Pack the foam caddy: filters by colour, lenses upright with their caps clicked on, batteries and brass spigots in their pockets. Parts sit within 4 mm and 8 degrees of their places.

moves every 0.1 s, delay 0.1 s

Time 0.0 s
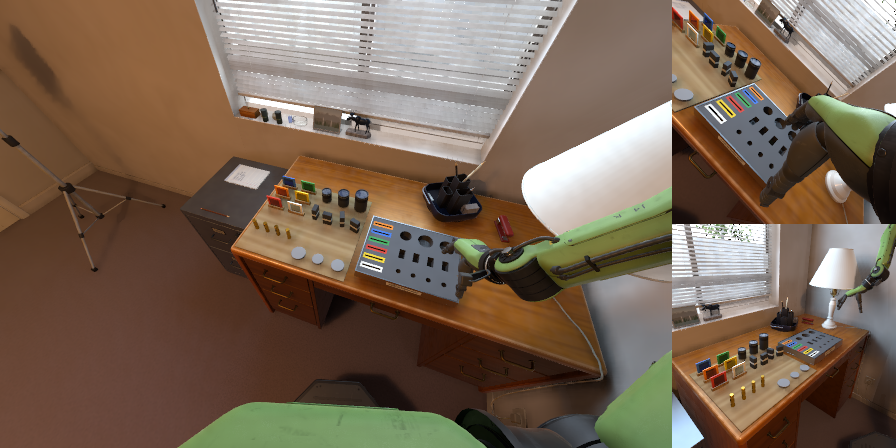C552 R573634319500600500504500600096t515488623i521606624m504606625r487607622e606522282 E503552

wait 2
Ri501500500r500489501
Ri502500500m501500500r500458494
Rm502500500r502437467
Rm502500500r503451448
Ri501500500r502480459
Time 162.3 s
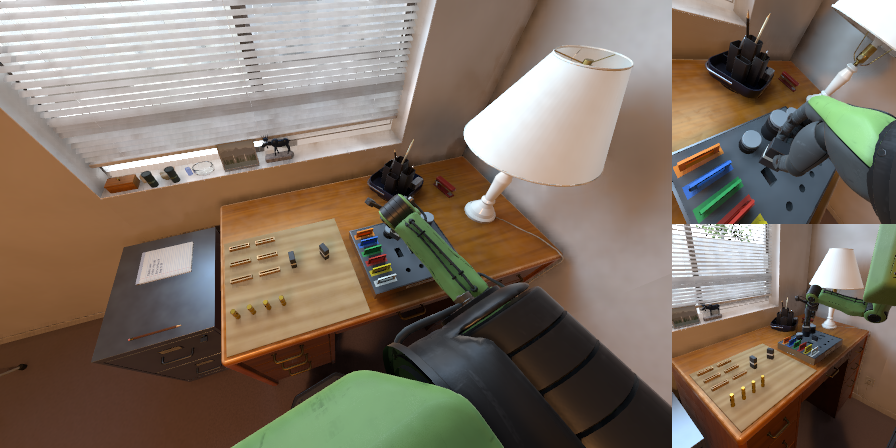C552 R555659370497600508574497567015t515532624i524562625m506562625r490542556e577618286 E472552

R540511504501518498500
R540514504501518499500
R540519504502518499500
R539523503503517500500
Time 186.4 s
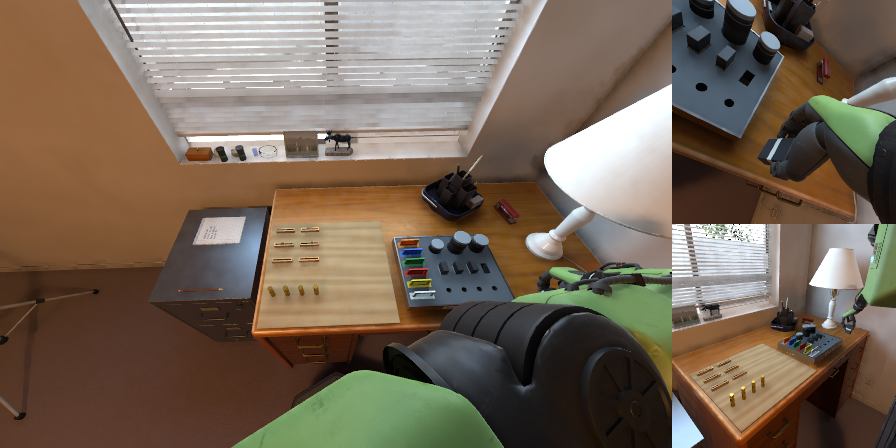C552 R660674317509597479509520597034t515522624i523572626m507571625r490543556e616569274 E472552

hold
hold
hold
hold
B500500505
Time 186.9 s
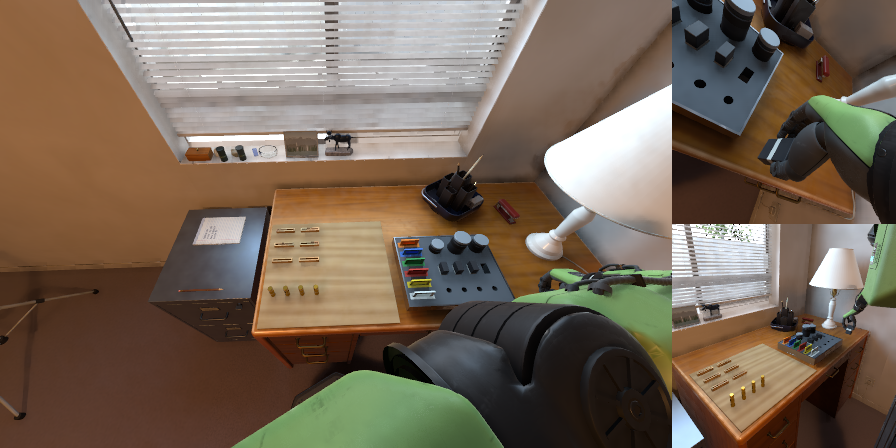C552 R660674317510597478510521597034t515522624i523572626m507571625r490543556e617569274 E472552

B500500518
R499499501 B500500537
R498499502 B500500552
B500500558
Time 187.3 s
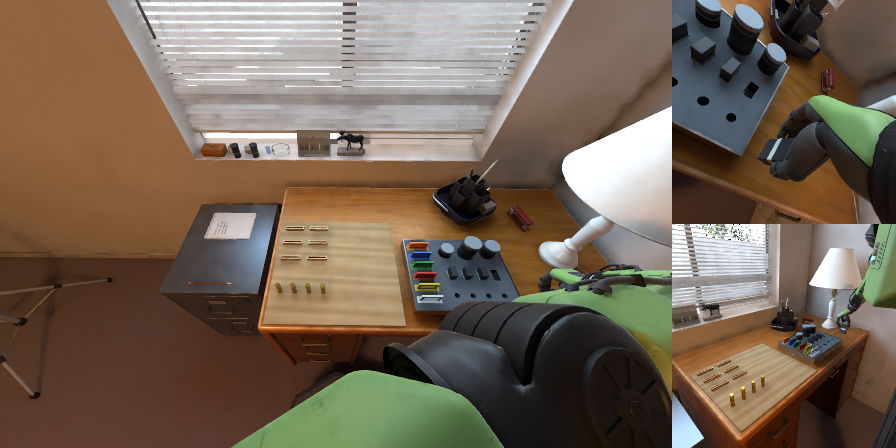C552 R660674318510597478509521597034t515522624i523572626m507571625r490543556e616569274 E472552

R498499501 B500500556
B500500547
B500500532
R501500498
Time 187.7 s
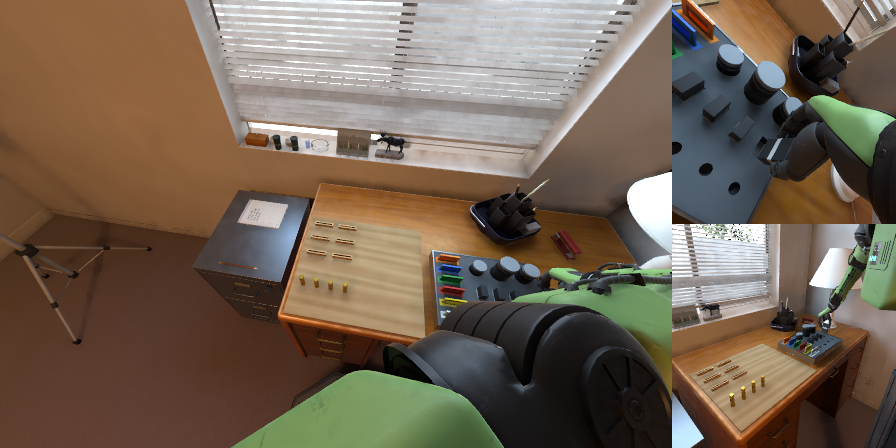C552 R660674317510597478510521597034t515522624i523572626m507571625r490543556e617569274 E472552

R502500497
hold
hold
hold
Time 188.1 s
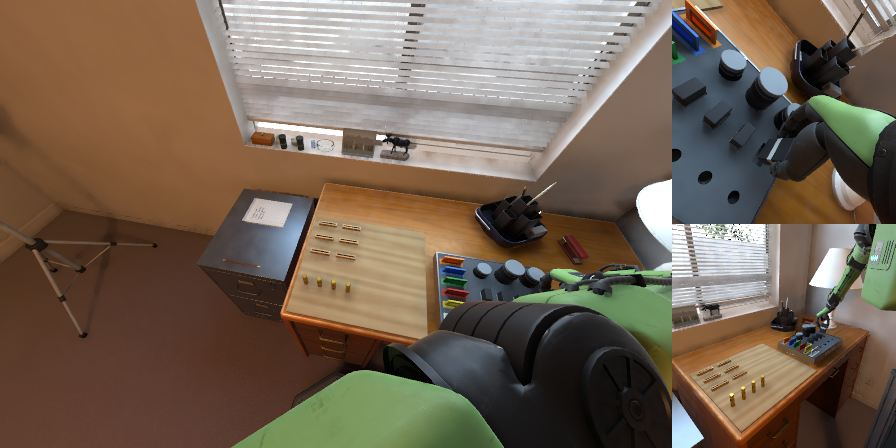C552 R660674317510597478510521597034t515522624i523572626m507571625r490543556e616569274 E472552

hold
R498508500500502493500
R497515499501504487500
R496513498501504487500
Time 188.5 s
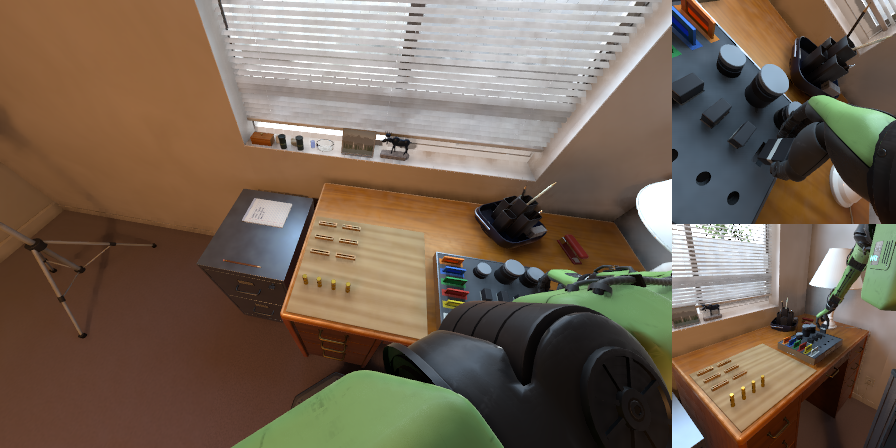C552 R660678317519596478514519597034t515522624i523572626m507571625r490543556e617569273 E472552

R496507499500503490500
hold
R499501500
hold
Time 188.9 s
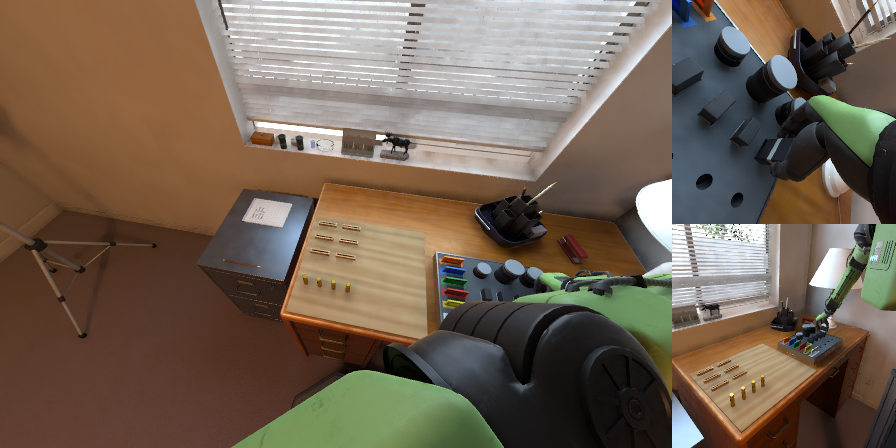C552 R660679316527594478519517597034t515522624i523572626m507571625r490543556e617569273 E472552

R500500500500500500500
R500499500500500499500
R499500500500499498500
R499502500500499496500
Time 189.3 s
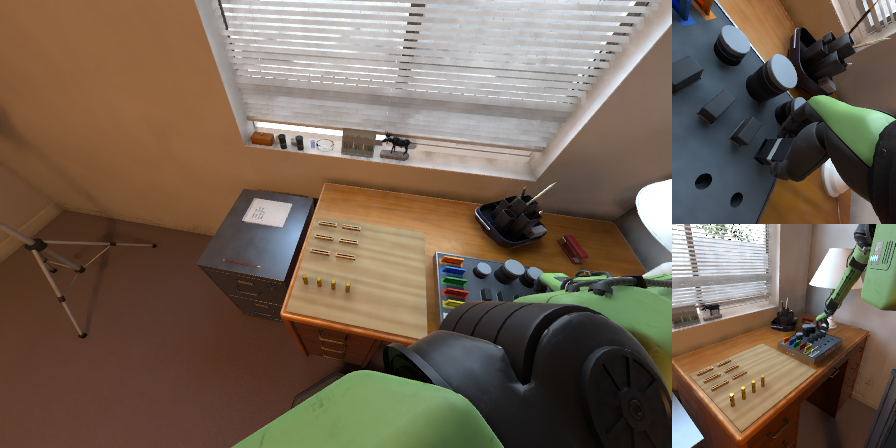C552 R660680317528593478518517597034t515522624i523572626m507571625r490543556e617570273 E472552

R498503500
R498504499501499498500
R499505499
R500506499502500499500
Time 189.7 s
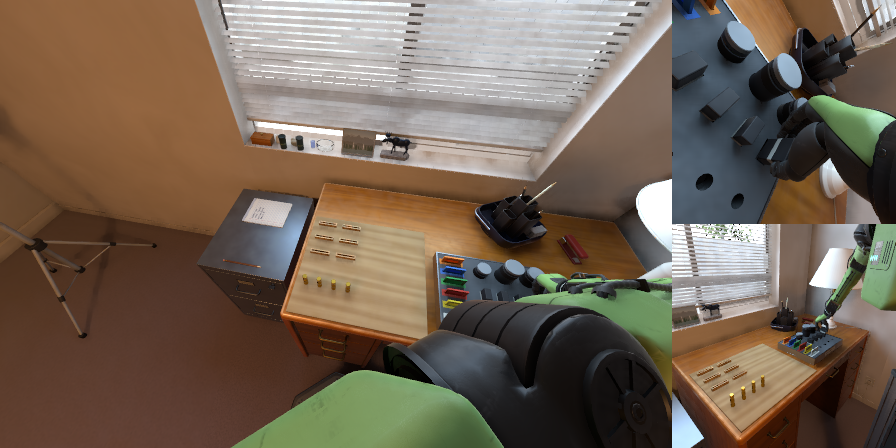C552 R659681316531593479518516597034t515522624i523572626m507571625r490543556e617571271 E472552

R500505500
R499505499501500499500
R499505500501500499500
R500506500502500499500
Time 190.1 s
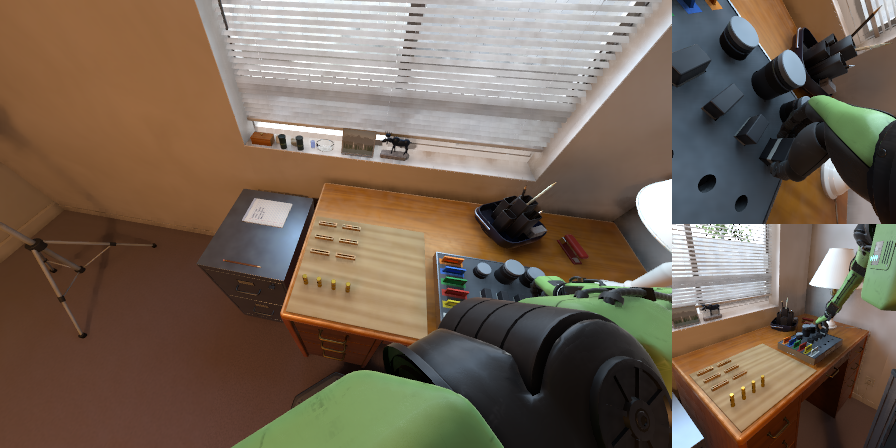C552 R659684316533593481518513597034t515522624i523572626m507571625r490543556e616575268 E472552

R500505500
R500505500
R500505500501500500500
R500505501501500499500
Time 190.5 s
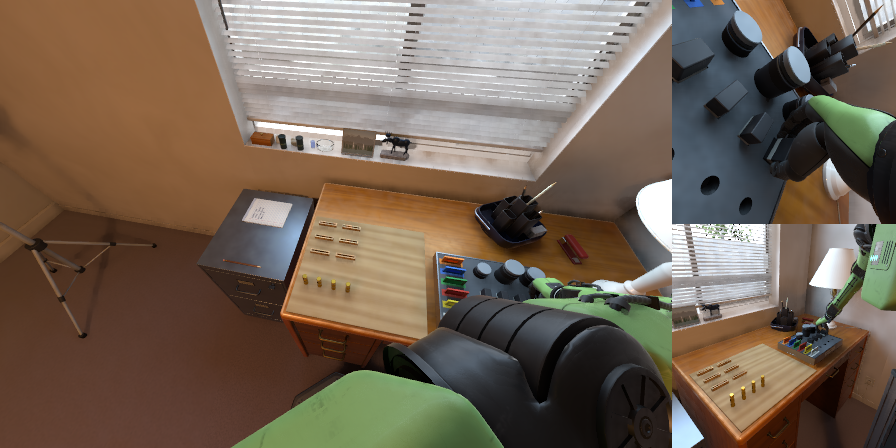C552 R659686316533593483518511598034t515522624i523572626m507571625r490543556e615579266 E472552

hold
R500499500
hold
R500500501
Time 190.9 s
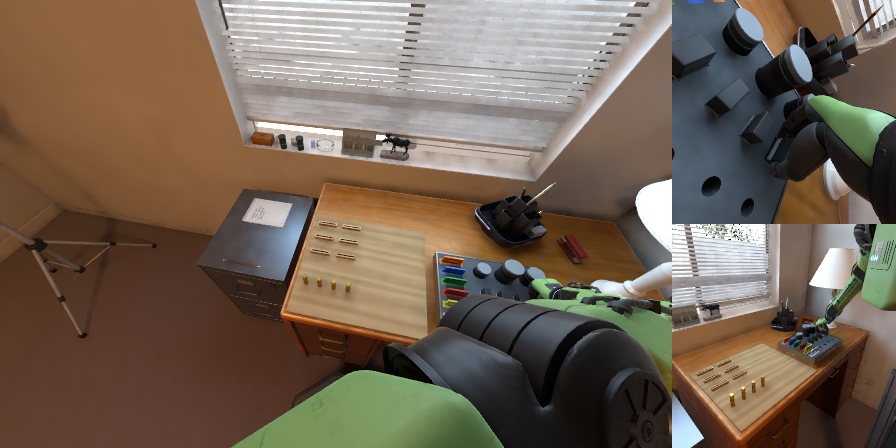C552 R660687316534593483518511598034t515522624i523571626m507570625r490543556e615580266 E472552

hold
hold
hold
Rt502514498i500492498m499495499
R499499501t501507499i500496499m500497499
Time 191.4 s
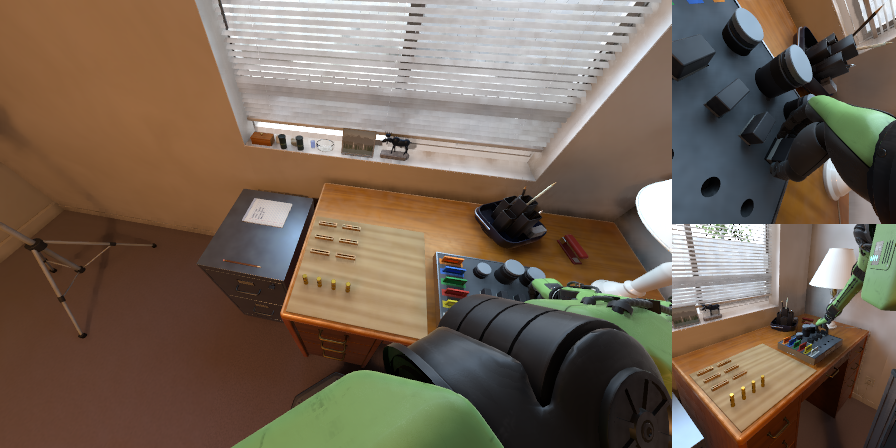C552 R660687316534593483518511598034t515521624i524571626m506570625r490543556e615580266 E472552

Rt500499500i500501500m501500500
R500498500t500499500i499502500m500502500
R500496500500500501500t500498500i499503500m500503500
R500490500498500501500t500497500i500504500m500504500
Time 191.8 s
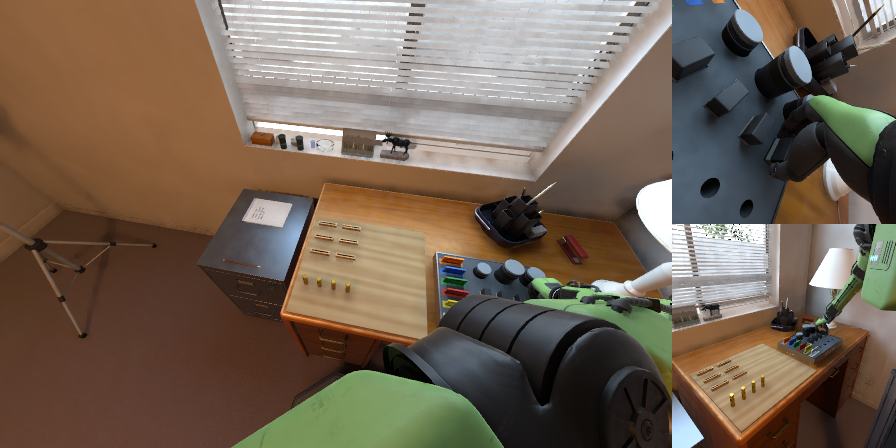C552 R659686317533593483518511598038t515520625i523574626m507573625r490543556e615579266 E472552

R501484500496500501500t500496500i500505500m500505500r500499503
R501483501496499506500i500503500r500498506
R502484503497498511500t500499500i500501500r500498506
R508481512499496507500r500499506
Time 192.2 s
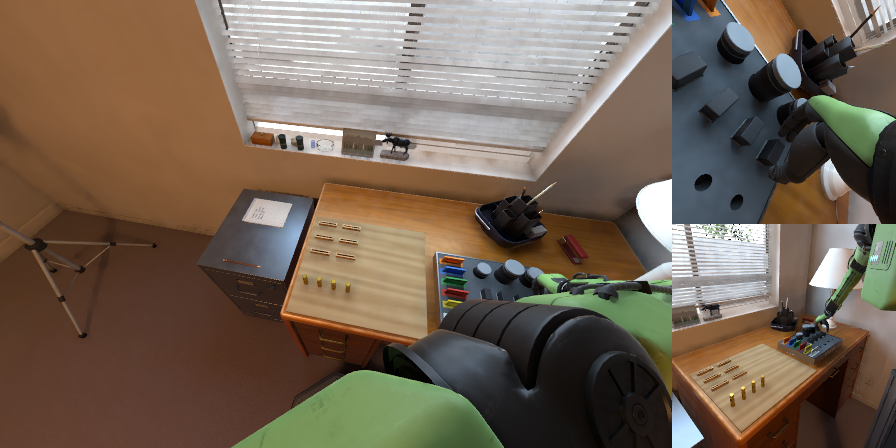C552 R660679317526594479515517597046t515516625i523578626m507577625r490541561e617570272 E472552

R514479523501494500500t500506500i500495500m500495500r500500505
R513478534503493493500
R509479542504493489500t500506500i500494500m500495500
R500482548506491488500t500502500i500499500m500499500
